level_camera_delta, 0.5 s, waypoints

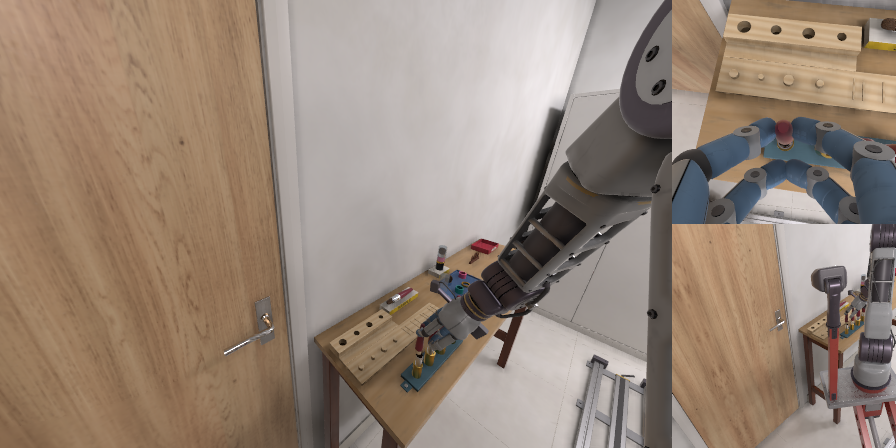R 236 463 439, -37 87 34, 68 1 73, 8, tips 19 -12 146, 18 12 146, -18 7 146, -18 -4 146. Base. Camera 617, 0 34 94, 100 0 0

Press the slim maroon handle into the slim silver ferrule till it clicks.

R503516497500500500492t500512495i500483493m500482491r500518491 B500500500
